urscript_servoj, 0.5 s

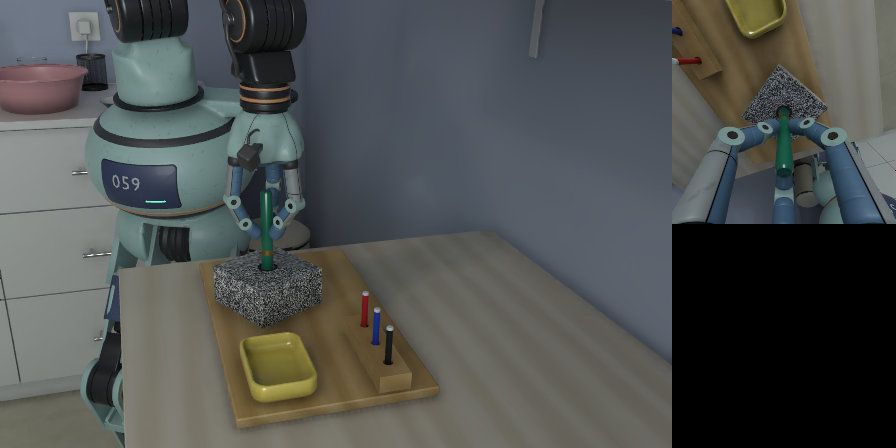R joints -41 34 101 -8 41 162, 371 334 121, 0 0 -100, -43 -90 0, 12, tips 0 -14 147, 12 7 148, -12 7 148. Torso joints 280. Base. Camera 1126 563 446, -91 -17 -38, -19 98 2
servoj([-0.7094, 0.5857, 1.7549, -0.1333, 0.7086, 2.8190])
rq_move(233)
set_thumb([0.000, -0.014, 0.147])
set_index([0.012, 0.007, 0.148])
set_middle([-0.012, 0.007, 0.148])
set_torso([0.280])
set_base([0.000, 0.000, 0.0000])

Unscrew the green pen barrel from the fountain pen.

servoj([-0.7087, 0.5942, 1.7547, -0.1344, 0.7009, 2.8198])
rq_move(255)
set_thumb([0.000, -0.005, 0.142])
set_index([0.000, 0.000, 0.140])
set_middle([0.000, 0.000, 0.140])
set_base([0.000, 0.000, -0.0002])
